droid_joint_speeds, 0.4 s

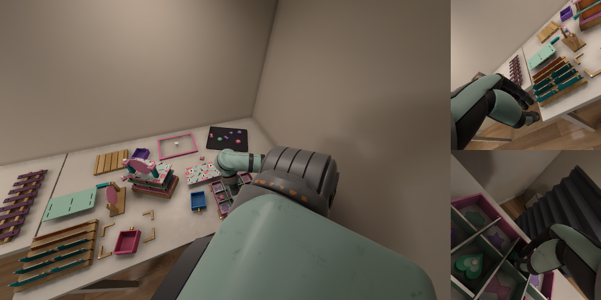R joints -20 50 -7 123 122 -130 -71, 132 -326 22, 0 0 -100, -81 59 0, 0, tips 13 31 105, 13 47 106, 5 36 60. L joints 20 15 8 128 79 -136 44, 423 238 195, 0 0 -100, -93 38 0, 14, tips 13 -26 105, 17 -52 106, 3 -52 106. Torso joints 310. Base. Head -59 46. Camera 64 -69 638, 31 -59 -75, -85 -52 5

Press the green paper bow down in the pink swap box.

[-0.01, 0.09, 0.06, 0.12, 0.15, -0.03, 0.11, 0.98, 0.000, -0.007, 0.001, 0.000, 0.007, 0.001, 0.000, 0.000, 0.000, 0.00, 0.00, 0.00, 0.00, 0.01, 0.00, 0.01, 0.83, 0.000, 0.000, 0.000, 0.000, 0.000, 0.000, 0.000, 0.000, 0.000, -0.001, 0.000, 0.000, 0.000, 0.00, 0.00]
